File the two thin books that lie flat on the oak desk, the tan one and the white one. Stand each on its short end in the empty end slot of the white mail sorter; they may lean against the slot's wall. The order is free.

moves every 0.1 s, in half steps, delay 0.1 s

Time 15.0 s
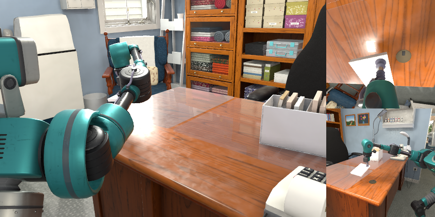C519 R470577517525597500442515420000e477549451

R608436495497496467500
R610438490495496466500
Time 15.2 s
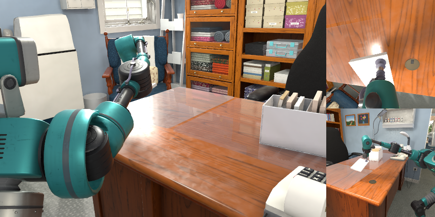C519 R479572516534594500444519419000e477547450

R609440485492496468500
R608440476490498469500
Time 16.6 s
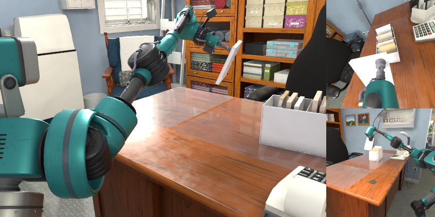C519 R561531480584535459452514413000e491535439

R594464431476508477500
R586468435478506479500e538504477
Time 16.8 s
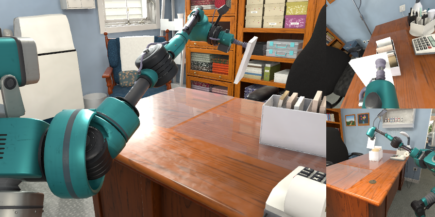C519 R571527472585524454451510414000e495536437

R576476440479506482500
R564494450484506486500
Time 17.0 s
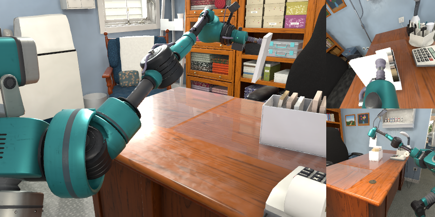C519 R580524465586515450449506414000e499536434

R547514470487504489500
R525528488493504495500
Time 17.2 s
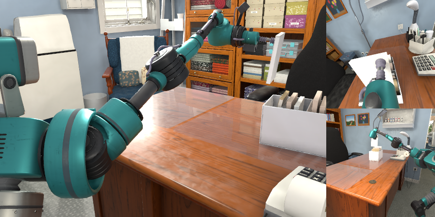C519 R585525462585508448448504415000e503538432

R507532498
R498520506
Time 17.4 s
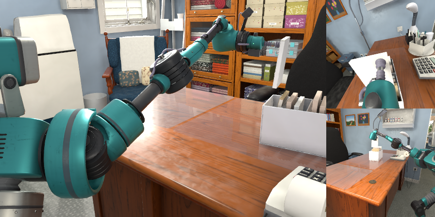C519 R587528461584508447447503415000e503539432

hold
R498500499
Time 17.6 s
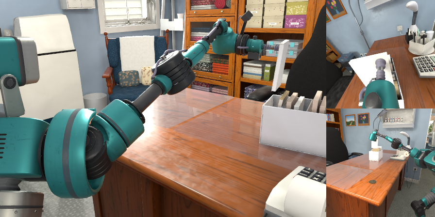C519 R587530461584508447447503415000e505539431

R498500499
hold
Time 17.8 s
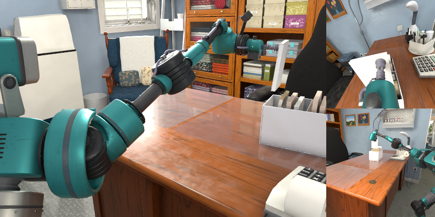C519 R586530461584508447447503415000e505539431

R500502500
R502518501499502502500
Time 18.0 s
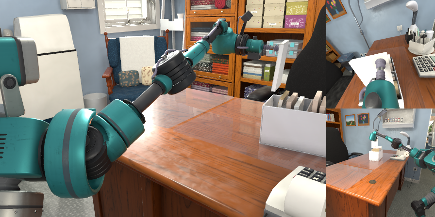C519 R586530461585508447447503415000e505539430

R502538501
R501556503499502504500
